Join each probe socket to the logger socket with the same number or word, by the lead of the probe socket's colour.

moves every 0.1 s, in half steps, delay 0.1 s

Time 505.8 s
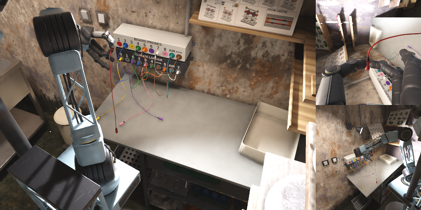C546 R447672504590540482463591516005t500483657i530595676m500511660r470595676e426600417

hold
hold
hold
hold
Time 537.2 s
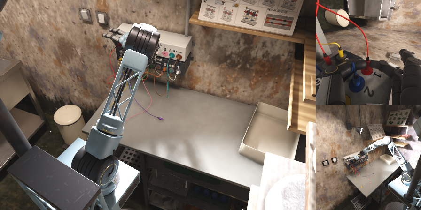C546 R435726595430549553454413519004t500483657i530595677m500511660r470594676e485634458

Rt500502498i500520488m500496495r500517491
Rt500495501i500522487m500508500r500523486
Rt500494501m500510500r500520486
Rt500494501i500514489m500510500r500515489
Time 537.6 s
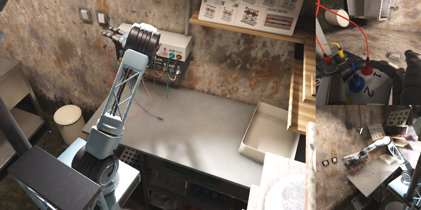C546 R435726595430548553454413520008t500482657i530611668m500513659r470609669e485634458

Rt500495501i500508493m500506501r500509492
Ri500505495m500501500
Ri500505496
Rm500499500
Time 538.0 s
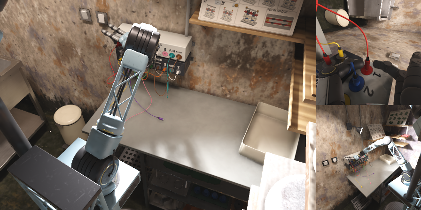C546 R435726595431549553454413519022t500476658i530621660m500522660r470622659e485634458

Ri500503497r500503497
Ri500504496r500503497
Rt500501500r500503497
R499500498r500503497
